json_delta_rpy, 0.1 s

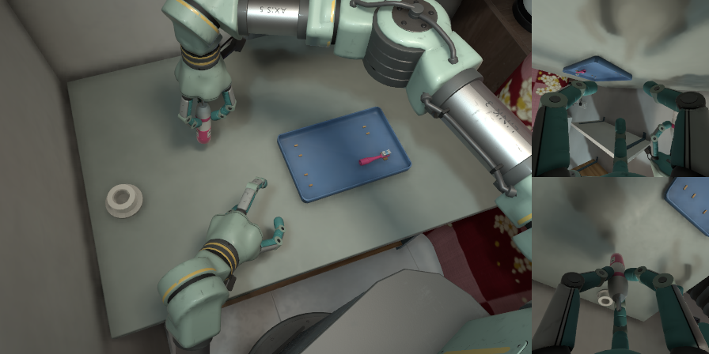R 626 -104 973, 0 5 -100, -95 31 1, 22, tips 0 -19 146, 13 8 145, -21 11 147. L 430 -74 928, 33 -76 -56, 55 64 -54, 74, tips 0 45 146, 39 -23 147, -39 -22 147. Camera 235 102 1616, 31 -29 -91, -63 -77 4

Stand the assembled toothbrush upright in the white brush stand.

{"right": {"position": {"x": 0.5, "y": 5.3, "z": 0.1}, "rotation": {"roll": 0.0, "pitch": 0.0, "yaw": 0.5}, "grip": 0.05}, "left": {"position": {"x": 0.4, "y": 3.5, "z": 0.1}, "rotation": {"roll": 0.0, "pitch": 0.0, "yaw": 0.5}}}
